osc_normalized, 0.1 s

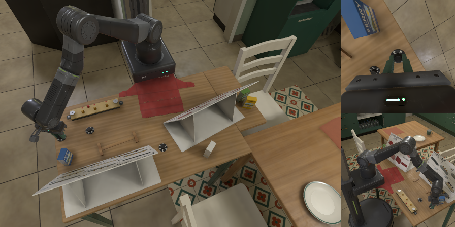R 381 -555 858, 0 0 -100, -49 -87 0, 21. Base. Camera 967 -253 1770, -49 23 -84, 36 93 4

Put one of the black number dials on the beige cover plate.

[-0.052, 0.094, 0.023, 0.003, 0.002, -0.106, 1.00, 0.000, 0.000, 0.000]
